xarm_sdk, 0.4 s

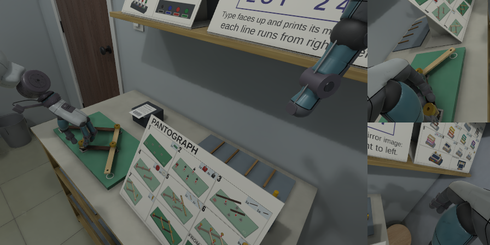R 589 -100 522, 0 -1 -100, 87 -50 0, 119, tips 21 -14 152, 30 130 154, 6 130 155. L 354 579 69, -1 0 -100, -81 58 1, 27, tips 21 -34 153, 33 -82 155, 9 -82 155. Base. Camera 334 -136 609, 48 66 -58, 83 -56 6
right.set_servo_cartesian([589.2, -100.2, 522.1, 179.9, 0.4, 60.0])
right.set_gripper_position(850)
right.move_thumb(21.3, -13.6, 151.9)
right.move_index(29.9, 129.6, 153.6)
right.move_middle(5.8, 130.3, 154.5)
left.set_servo_cartesian([353.8, 578.5, 69.3, 179.6, -0.4, -125.4])
left.set_gripper_position(196)
left.move_thumb(21.4, -34.3, 153.2)
left.move_index(33.3, -81.6, 154.8)
left.move_middle(8.7, -82.5, 154.7)
base.move(0.0, 0.0, 0.0)

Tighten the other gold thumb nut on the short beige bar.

right.set_servo_cartesian([590.3, -98.8, 521.6, 179.9, 0.5, 60.0])
right.move_thumb(21.2, -13.5, 151.9)
left.set_servo_cartesian([355.2, 579.0, 69.0, 180.3, -0.1, -125.1])
left.set_gripper_position(197)
left.move_thumb(21.1, -34.0, 153.2)
left.move_index(33.3, -81.7, 154.8)
left.move_middle(8.7, -82.6, 154.7)
base.move(0.1, -0.1, 0.0)
